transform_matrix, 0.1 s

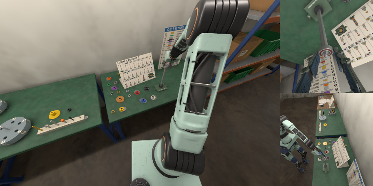R 696 -148 319, 57 -6 -82, 8 100 -1, 41. Base. Camera -4 131 803, 62 -4 -78, -6 -100 0
matrix: -0.816 0.085 0.572 0.696 0.064 0.996 -0.056 -0.148 -0.575 -0.009 -0.818 0.319; gripper: 0.041
base: 0.000 0.000 0.000

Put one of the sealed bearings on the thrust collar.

matrix: -0.816 0.084 0.571 0.696 0.064 0.996 -0.054 -0.147 -0.574 -0.007 -0.819 0.289; gripper: 0.031
